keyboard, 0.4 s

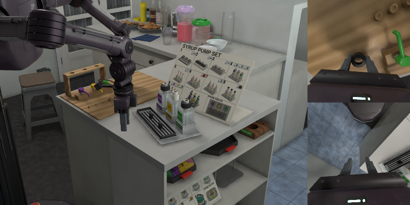R -111 624 1130, 0 100 0, 11 0 99, 40. L -163 747 1821, 0 100 0, -98 0 -20, 42. Base. Camera 783, -1 43 90, 100 1 0

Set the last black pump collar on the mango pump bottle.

L> d16 r51 s39 q18 x10
